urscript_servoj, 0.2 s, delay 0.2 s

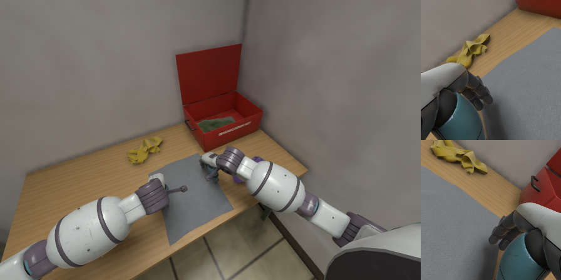R joints 25 37 -40 118 20 -69 31, 563 -110 855, 3 0 -100, 95 32 3, 84, tips 22 6 153, 30 110 155, 6 110 155. L joints 38 43 -66 125 6 -90 83, 500 119 849, 2 1 -100, -97 -25 -2, 83, tips 21 -6 154, 30 -110 155, 6 -110 155. Torso joints 563. Base. Head -12 45. Camera 115 -17 1546, 69 -15 -71, -21 -98 0
servoj([0.4351, 0.6454, -0.6990, 2.0512, 0.3520, -1.2125, 0.5479]) # right
rq_move(76) # right
set_thumb([0.022, 0.006, 0.153]) # right
set_index([0.030, 0.110, 0.155]) # right
set_middle([0.006, 0.110, 0.155]) # right
servoj([0.6606, 0.7562, -1.1547, 2.1788, 0.1043, -1.5792, 1.4494]) # left
rq_move(77) # left
set_thumb([0.021, -0.006, 0.154]) # left
set_index([0.030, -0.110, 0.155]) # left
set_middle([0.006, -0.110, 0.155]) # left
set_torso([0.563])
set_base([0.000, 0.000, 0.0000])
set_head([-0.2114, 0.7861])

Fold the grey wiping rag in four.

servoj([0.4250, 0.6397, -0.7074, 2.0289, 0.3341, -1.1930, 0.5438]) # right
rq_move(75) # right
set_middle([0.006, 0.111, 0.155]) # right
servoj([0.6458, 0.7502, -1.1618, 2.1594, 0.0840, -1.5599, 1.4550]) # left
set_thumb([0.021, -0.006, 0.153]) # left
set_index([0.030, -0.110, 0.154]) # left
